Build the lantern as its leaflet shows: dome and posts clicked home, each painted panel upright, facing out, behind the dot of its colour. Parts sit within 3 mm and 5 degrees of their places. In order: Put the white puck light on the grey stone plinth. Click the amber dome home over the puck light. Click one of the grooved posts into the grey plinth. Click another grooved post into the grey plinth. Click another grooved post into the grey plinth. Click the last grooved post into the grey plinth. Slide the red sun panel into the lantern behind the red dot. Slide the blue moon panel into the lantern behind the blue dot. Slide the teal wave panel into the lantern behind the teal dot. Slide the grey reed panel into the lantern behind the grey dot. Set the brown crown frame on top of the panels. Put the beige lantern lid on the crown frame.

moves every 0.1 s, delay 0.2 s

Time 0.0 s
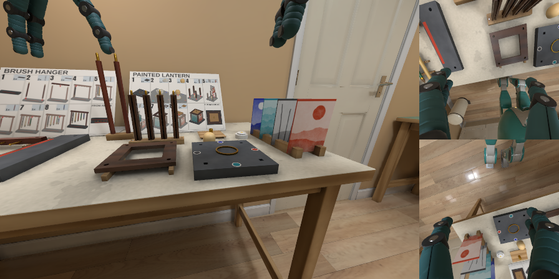C517 R535483288500600500400500508126t500425646i512574647m488574647e608439279 L437478320500600501600500492126t500575645i512426647m488426647e379433274

hold
R500497500 L500497500
R500491500e498501504 L500490499e499501503
R500482499501500500500e497499505 L500482499501500500500e498498505
R500475499e497491503 L500475500e499491504
R500471499501500500500e496484500 L500470499501500500500e501486503
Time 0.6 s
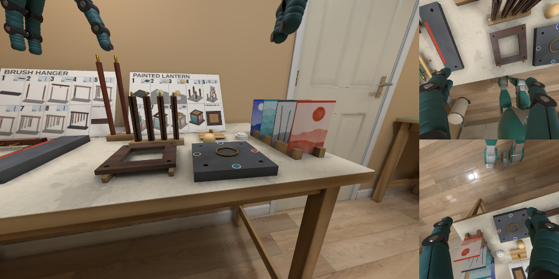C517 R535482287500600501400500508126t500425646i512574647m488574647e607442279 L437477320500600501600500492126t500575645i512426647m488426647e379437274

R500471499e496481498 L500470499e502484501
R500477499e497482496 L500477499e502484500
R500480499500500500500e498482495 L500479499500500500500e501483499
R499478500e498480493 L500477499e502482497
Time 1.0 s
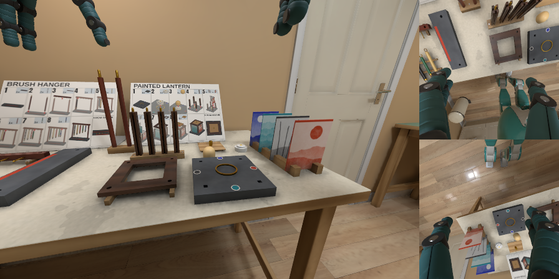C517 R535481286500600502400500508126t500425646i512574647m488574647e606446277 L437476318501600502600500492126t500575645i512426647m488426647e380441274

R500481500e498483493 L500481499e502485497
R500485500e498487493 L500485500e503488498
R500484500e498486491 L500484501e504487497
R500486501e498487489 L500487501499500500500e505489497
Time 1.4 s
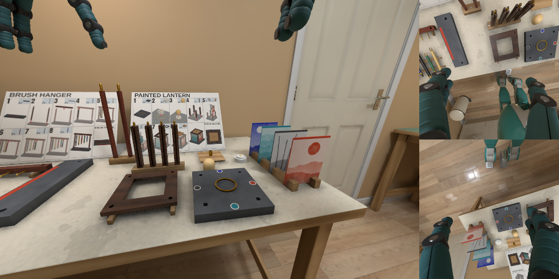C517 R535484284500600502400500508126t500425646i512574647m488574647e605451273 L436479316501600503600500492126t500575645i512426647m488426647e381447271

R500494502499500500500e497494489 L500497502498500500500e506494498
R500502503498500500500e498502495 L500504503498500500500e504502501
Re499505500 L500505502e502505502
hold
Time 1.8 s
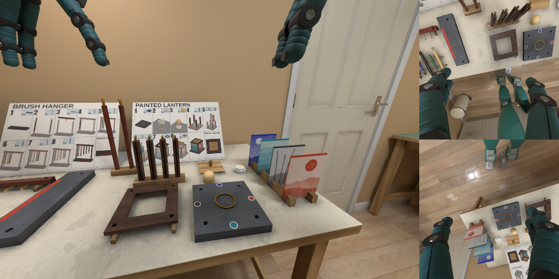C517 R535490284500600501400500508126t500425646i512574647m488574647e604457268 L436486316501600501600499492126t500575645i512426647m488426647e383453270

hold
hold
hold
B502503498
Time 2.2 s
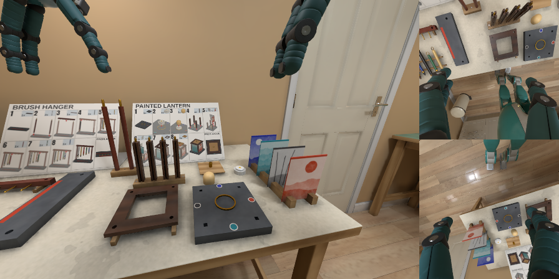C517 R535491284500600500400500508126t500425646i512574647m488574647e603457269 L436486317501600500600499492126t500575645i512426647m488426647e383454270

B505508495
B508513492
B511518489
B514522487
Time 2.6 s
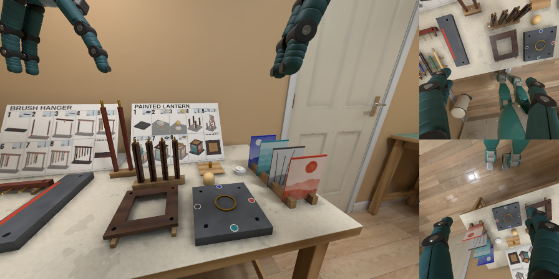C517 R535491284500600501400500508126t500425646i512574647m488574647e603457269 L437486317501600501600500492126t500575645i512426647m488426647e383454270

B516526484
L499500501 B518529482
B520532480
B522535479
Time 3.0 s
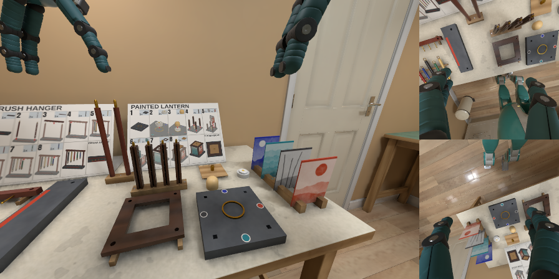C517 R535491284500600501400500508126t500425646i512574647m488574647e604457268 L436486317501600501600500492126t500575645i512426647m488426647e384454268

B523536478
B523537477
B523537478
B523537478
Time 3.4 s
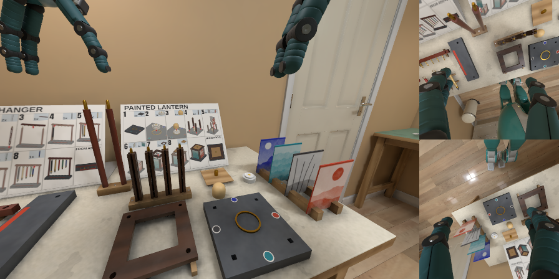C517 R535491284500600501400500508126t500425646i512574647m488574647e604457268 L436486317501600501600499492126t500575645i512426647m488426647e383453270

B523535478
B521533479
B520531481
B518529483
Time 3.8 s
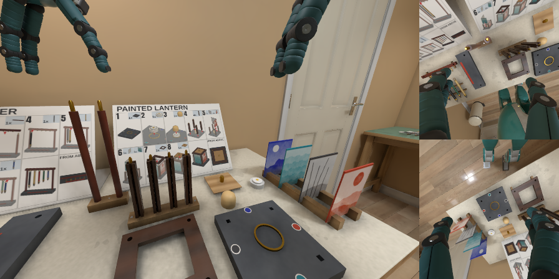C517 R535491284500600501400500508126t500425646i512574647m488574647e604457268 L436486317501600501600499492126t500575645i512426647m488426647e383453270

B516525484
B513521487
B510517490
B507512493
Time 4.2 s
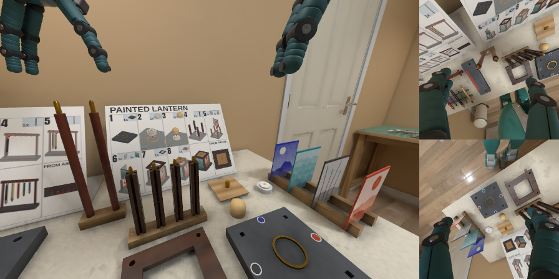C517 R535490284500600501400500508126t500425646i512574647m488574647e604457268 L436486317501600500600499492126t500575645i512426647m488426647e383453270

B504507495
hold
hold
hold
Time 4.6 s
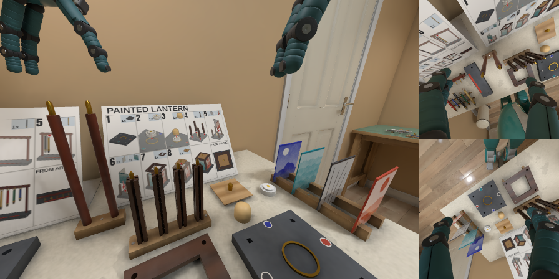C517 R535490284500600501400500508126t500425646i512574647m488574647e604457268 L436486317501600501600499492126t500575645i512426647m488426647e383453270

hold
hold
R500500500
hold
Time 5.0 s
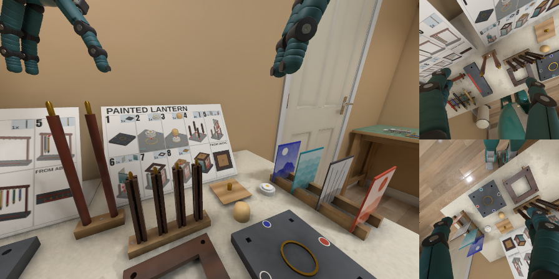C517 R535490284500600501400500508126t500425646i512574647m488574647e604457268 L436486317501600501600499492126t500575645i512426647m488426647e383453270

hold
hold
R501509509500504500500t500501500i500499500m500499500e503496497 L487497498e493492490
R503519518500509500500t500510500i500490500m500490500e505491494 L472494496e485484479
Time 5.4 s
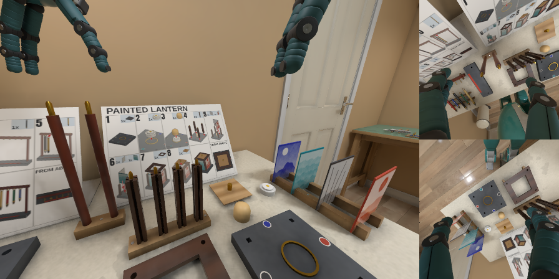C517 R535491285500600501400500508126t500425646i512574647m488574647e604457268 L436486316501600501600499492126t500575645i512426647m488426647e383453270

R505528526500513500500t500512500i500488500m500488500e504496496 L459491494e481484471
R505534532500516500500t500511500i500489500m500489500e501508501 L451490493e480491470
R506538535500517500500t500508499i500490499m500490499 L448489493e481494470
R506538535501517500500t500506500i500489500m500489500 L450490493499499501500e485497475
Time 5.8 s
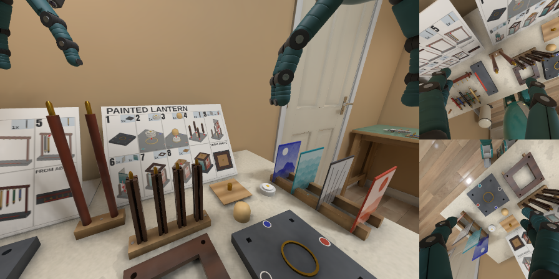C517 R537502295500600500403500525109t500436646i512562647m488562647e605457268 L421483315501600501600499492126t500575645i512426647m488426647e375448259

R506538535501518500500t500506500i500489500m500489500 L459492494
R506537535501518500500t500506500i500488500m500488500 L470494496
R506537535501517500500t500507500i500489500m500489500 L484496498
R505537534501517500500t500508500i500490500m500490500 L495499499
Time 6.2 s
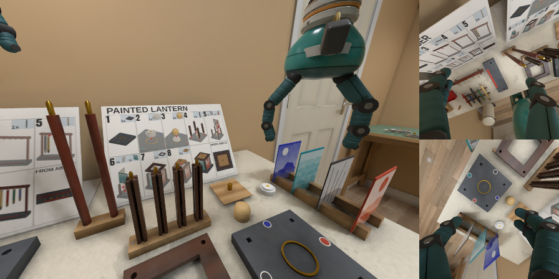C517 R540518310500600500413500550089t500444646i512549647m488549647e602465271 L403479312500600500600500493126t500575645i512426647m488426647e370447250

R506538535500517500500t500508500i500495500m500495500 L499500500
R506538535500518500500t500509500i500496500m500496500 L500500500
R505537534501518500500t500509500
R505537534501517500500t500501500i500496500m500496500
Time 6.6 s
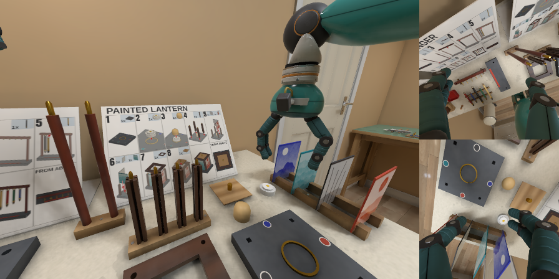C517 R542534325500600499429501570071t500453646i512541647m488541647e596474275 L401479312500600500600500493126t500575645i512426647m488426647e370447250

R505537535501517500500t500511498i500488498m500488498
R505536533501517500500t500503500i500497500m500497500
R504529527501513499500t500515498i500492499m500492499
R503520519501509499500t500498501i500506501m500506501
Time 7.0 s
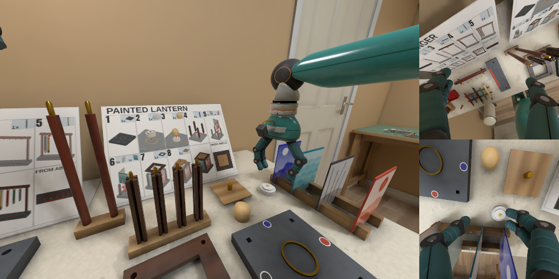C517 R545550340500600499449501586054t500462645i512533646m488533646e586483279 L401479312500600500600500493126t500575645i512426647m488426647e370447250

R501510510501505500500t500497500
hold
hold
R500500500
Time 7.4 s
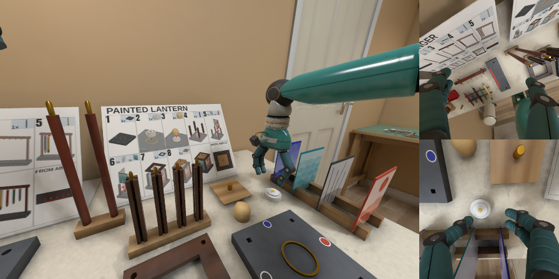C517 R545555345500600500457500590059t500461645i512538647m488538647e580486280 L401479312500600500600500493126t500575645i512426647m488426647e370447250

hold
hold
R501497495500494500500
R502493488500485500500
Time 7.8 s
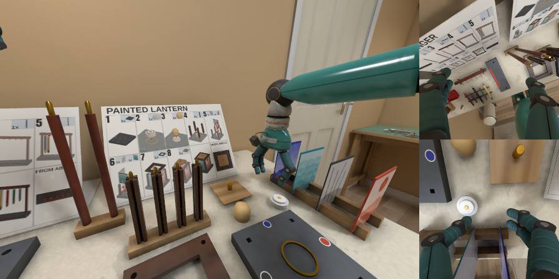C517 R545555345500600500457500590061t500460645i512538647m488538647e580486280 L401479312500600500600500493126t500575645i512426647m488426647e370447250

R505494482500476500500
R505497477500471501500
R505502479500473501500
R504505483499479500500
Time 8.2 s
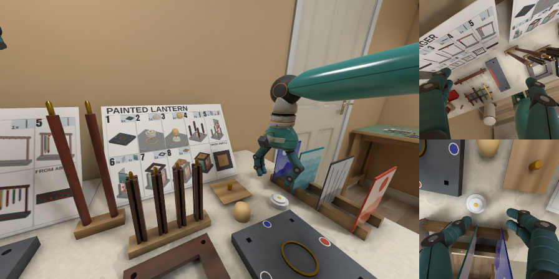C517 R547553338500600501431500572061t500460645i512539647m488538647e589485277 L401479312500600500600500493126t500575645i512426647m488426647e370447250

R502505490499488500500
hold
hold
R500508499
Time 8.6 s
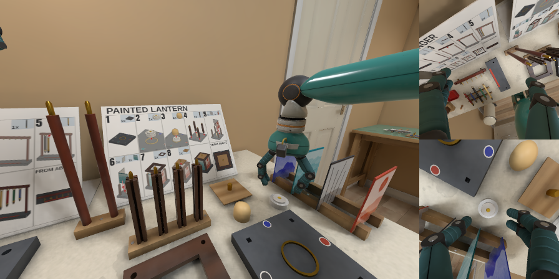C517 R548555333500600500418500557061t500460645i512539647m488538647e593486275 L401479312500600500600500493126t500575645i512426647m488426647e370447250

R500515498
R500520498
R500519499500500499500t500504500i500496500m500496500
R500518499t500508499i500494499m500494499e496506501
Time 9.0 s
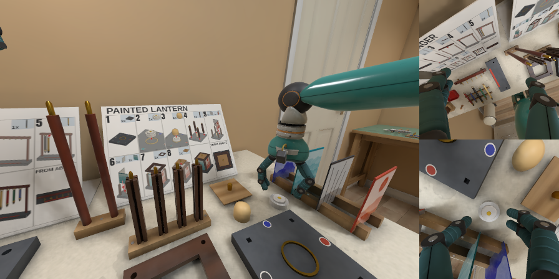C517 R548560333500600500418500557061t500460645i512539647m488538647e593489275 L401479312500600500600500493126t500575645i512426647m488426647e370447250

R500515499t500503500i500497500m500497500e497504500
R500509500t500509499i500493499m500493499
Rt500499501i500500501m500500501
Ri500501500m500501500
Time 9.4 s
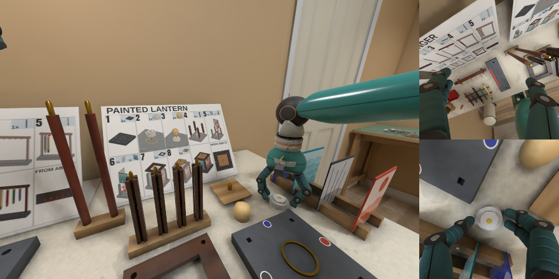C517 R548566332501600500418501557051t500466645i512534646m488534646e591491275 L401479312500600500600500493126t500575645i512426647m488426647e370447250

Rt500503500i500497500m500497500
Rt500505500i500495500m500495500
hold
Rt500505500i500495500m500495500
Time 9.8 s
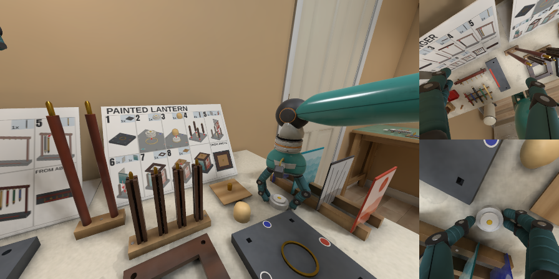C517 R548567332501600500418501557044t500470645i512530647m488530647e591491275 L401479312500600500600500493126t500575645i512426647m488426647e370447250

Rt500505499i500496499m500496499
Rt500517495i500487497m500487497
Rt500528489i500478493m500478493
Rt500532487i500475492m500475492
Rt500532486i500474491m500474491
Rt500531487
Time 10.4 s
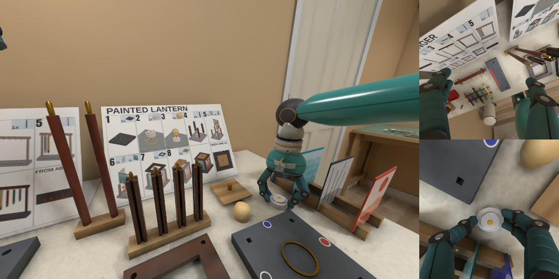C517 R548566332501600500418501557039t500472645i512528646m488528646e591491275 L401479312500600500600500493126t500575645i512426647m488426647e370447250

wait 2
R500488500
R499477499
R498471495
R497474486
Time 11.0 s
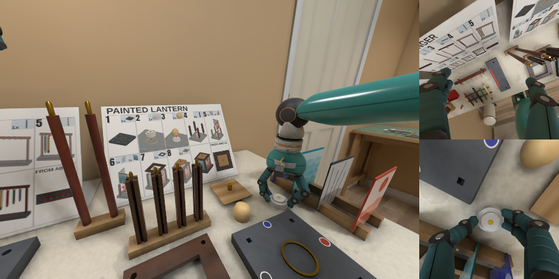C517 R548563332501600500418500557038t500473645i512528646m488528646e592489275 L401479312500600500600500493126t500575645i512426647m488426647e370447250

R494480473500501500500
R491489461
R490494454499502500500e520494489
R489493452499502501500
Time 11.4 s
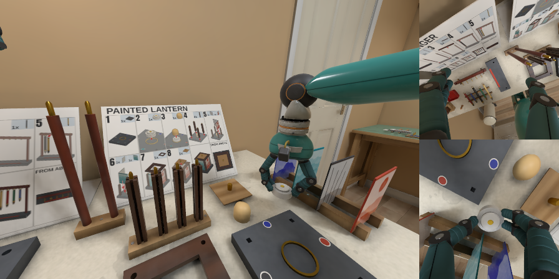C517 R546554324501600500418500558038t500473645i512528646m488528646e599485272 L401479312500600500600500493126t500575645i512426647m488426647e370447250

R488493451
R489494453499501500500
R491501462499502500500
R493507472
